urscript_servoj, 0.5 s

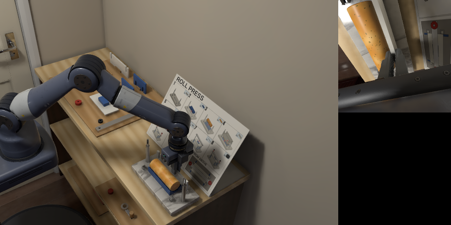R joints 47 60 53 0 67 -135, 466 -441 87, 0 0 -100, 100 -5 0, 7. Torso joints 563. Base. Camera -165 -1126 1122, 50 59 -63, 78 -62 4
servoj([0.8282, 1.0427, 0.9222, 0.0037, 1.1743, -2.3551])
rq_move(238)
set_torso([0.563])
set_base([0.000, 0.000, 0.0000])

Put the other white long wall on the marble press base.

servoj([0.8218, 1.0326, 0.9233, -0.0046, 1.1836, -2.3459])
rq_move(204)
